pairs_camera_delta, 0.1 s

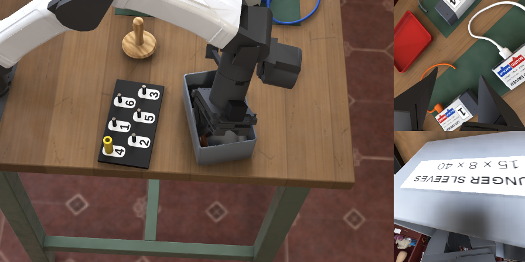R 11 0 1162, -24 82 53, 91 1 40, 14. L -40 -627 1400, 44 54 72, -79 62 2, 75. Camera 1866, 5 -47 -88

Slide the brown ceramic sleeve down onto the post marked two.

R: position x=+0 y=-2 z=-3 rotation rx=+0.1 ry=-0.1 rz=+0.2 grip=-2 | L: position x=+0 y=+0 z=+0
